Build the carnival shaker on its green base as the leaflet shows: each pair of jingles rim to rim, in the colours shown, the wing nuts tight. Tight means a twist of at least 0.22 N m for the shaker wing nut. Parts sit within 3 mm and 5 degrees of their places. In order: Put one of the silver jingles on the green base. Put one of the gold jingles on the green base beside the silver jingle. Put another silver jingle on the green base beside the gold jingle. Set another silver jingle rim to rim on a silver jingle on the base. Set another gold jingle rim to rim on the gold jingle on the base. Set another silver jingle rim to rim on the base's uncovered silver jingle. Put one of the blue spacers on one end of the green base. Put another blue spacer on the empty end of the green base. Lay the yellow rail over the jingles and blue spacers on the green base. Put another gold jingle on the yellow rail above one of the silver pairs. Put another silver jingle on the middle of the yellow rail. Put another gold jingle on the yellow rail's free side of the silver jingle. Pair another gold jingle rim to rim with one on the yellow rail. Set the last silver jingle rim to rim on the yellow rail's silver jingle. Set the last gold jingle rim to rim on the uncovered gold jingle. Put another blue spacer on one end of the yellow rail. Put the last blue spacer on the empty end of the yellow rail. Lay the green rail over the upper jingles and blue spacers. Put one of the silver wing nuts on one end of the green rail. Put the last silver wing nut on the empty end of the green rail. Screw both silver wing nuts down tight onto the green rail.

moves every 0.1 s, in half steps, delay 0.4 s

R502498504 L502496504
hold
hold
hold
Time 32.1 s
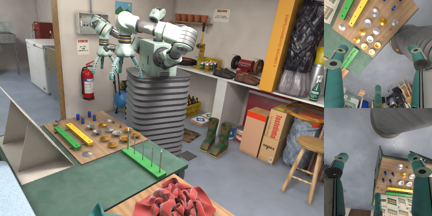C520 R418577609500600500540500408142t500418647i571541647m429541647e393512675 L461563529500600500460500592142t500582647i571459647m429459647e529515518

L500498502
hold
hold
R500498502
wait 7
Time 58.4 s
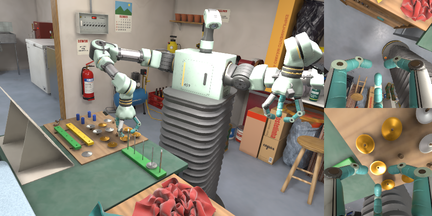C520 R467629503500600500524500597050t500467634i529516634m472516634e426541552 L607568434500600500401500489031t500523632i520488633m480488633e668533460

Rt500509499i496498499
R500502502t500501499i495497499m505497499
Rt500499499i493496499m506496499
Rt500502498i491495497m509495497
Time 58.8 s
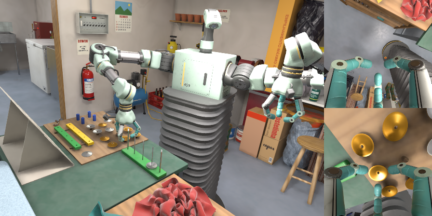C520 R467635503500600500524500597048t500468634i528516634m472516633e426545551 L607568434500600500401500489031t500523632i520488633m480488633e668533460

hold
hold
Ri494497498m505497498
R498492502
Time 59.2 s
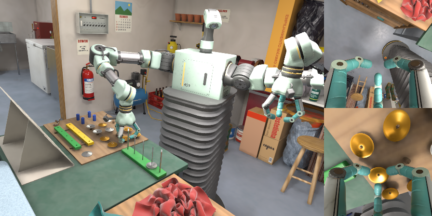C520 R467636503500600500524500597040t500472633i525514633m476514633e426545551 L607568434500600500401500489031t500523632i520488633m480488633e668533460

R498472502498498500500
R498440502498494500500
R500402502498490500500e503434518
R502378502500490500500e507418519
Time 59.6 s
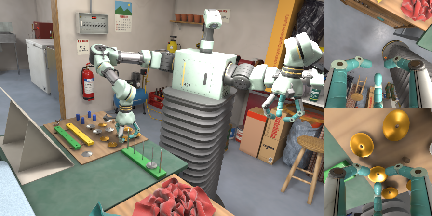C520 R467636503500600500524500597037t500473632i523513632m478513632e426545551 L607568434500600500401500489031t500523632i520488633m480488633e668533460

R502368500500490500500e512412521
R511382487502486500500
R522410466500482500500i495496497m506496498
R539444437500476500500
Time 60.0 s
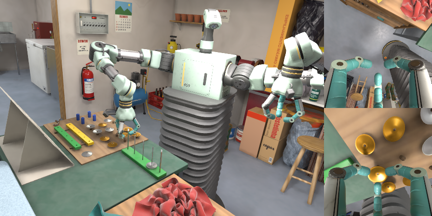C520 R467631503500600500522500598037t500473633i522513633m477512633e426540553 L607568434500600500401500489031t500523632i520488633m480488633e668533460

R558476411500472500500
R570494392500470500500
R576504386500468500500
R576504386500468500500
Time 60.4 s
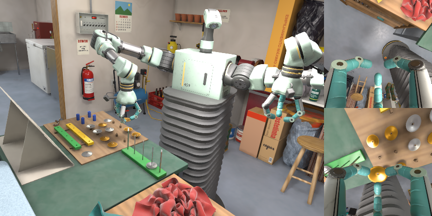C520 R468608501500600499513501599037t500473633i523513633m477512633e428527554 L607568434500600500401500489031t500523632i520488633m480488633e668533460

R572506390500468500500
R563504405498474500500
R549504426498480498500
R532500451498486498500
